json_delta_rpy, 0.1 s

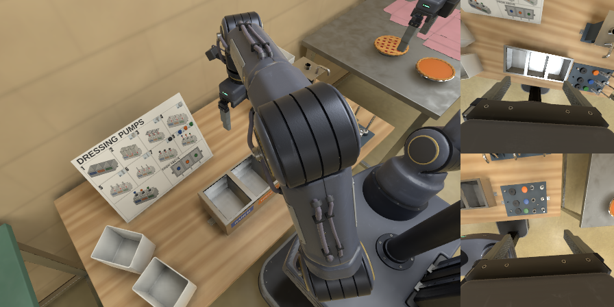R 295 -422 459, 0 0 -100, 0 -100 0, 110. L 455 82 396, 0 0 -100, 10 -99 0, 110. Base. Camera 104 392 906, 45 -33 -83, -65 -76 -5

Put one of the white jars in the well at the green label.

{"left": {"position": {"x": 1.6, "y": 24.5, "z": -13.4}, "rotation": {"roll": -0.1, "pitch": 0.0, "yaw": 1.8}}}
